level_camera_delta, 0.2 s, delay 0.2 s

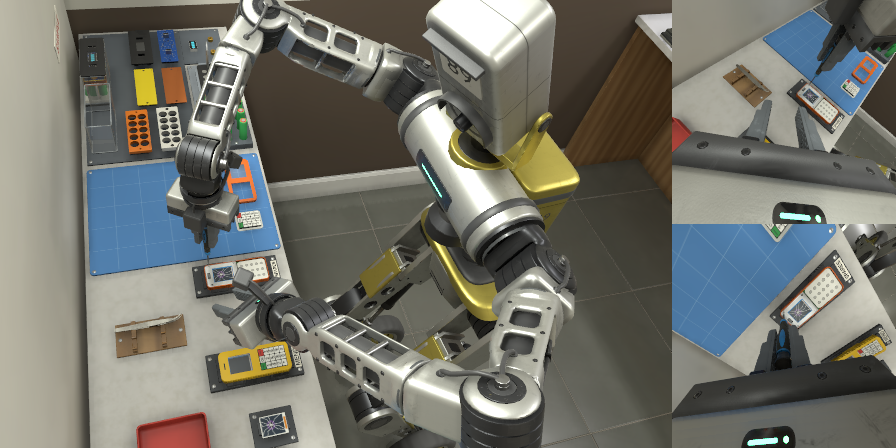R -124 895 645, 0 100 0, 96 0 -28, 16. L -65 868 500, -58 64 50, 66 0 76, 34. Base. Camera 1006, 10 78 61, 99 -12 0

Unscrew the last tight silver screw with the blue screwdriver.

R498500502500609500485 L500500500 B500500500
